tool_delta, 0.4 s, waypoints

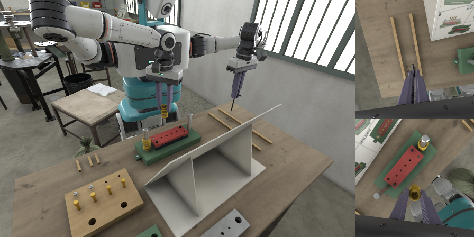R -40 393 635, 0 100 0, -92 0 39, 29. L 273 370 724, 1 100 0, -85 0 -53, 4. Base. Camera 539, 2 58 82, 100 -4 0

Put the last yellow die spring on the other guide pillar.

R474404455500500500471 L500500500500500500496 B500500500
